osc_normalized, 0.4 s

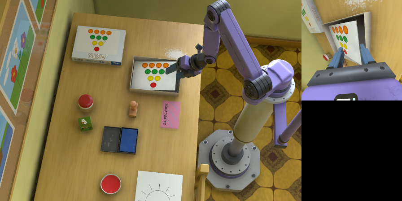R 385 -88 60, 63 0 -78, -78 0 -63, 50. Camera 435 862 1749, 2 -43 -90, -99 -10 3

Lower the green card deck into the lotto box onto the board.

[-0.033, 0.003, 0.034, 0.004, 0.078, 0.000, -0.07]
